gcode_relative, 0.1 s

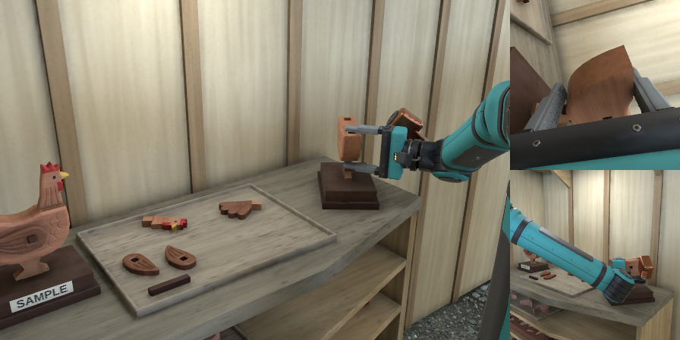R 616 2 135, 62 78 0, 1 0 100, 77. Camera -454 515 565, 89 -24 -38, -26 -96 -1

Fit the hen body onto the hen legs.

G91 G1 X0.0 Y0.3 Z-2.6 A0.0 B0.0 C0.0 S67.7
